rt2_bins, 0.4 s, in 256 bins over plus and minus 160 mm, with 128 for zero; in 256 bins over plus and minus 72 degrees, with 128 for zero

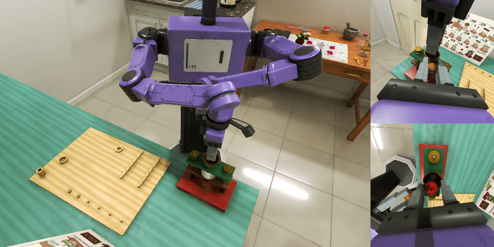R 548 -1 1023, 0 0 -100, 96 -27 0, 42. L 476 -1 1015, 94 1 -34, 1 -100 0, 22. Base. Camera 978 -98 1553, -72 1 -69, 0 100 2

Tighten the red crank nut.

0 127 128 128 128 128 128 140 128 128 128 128 128 128 194 128 128 128
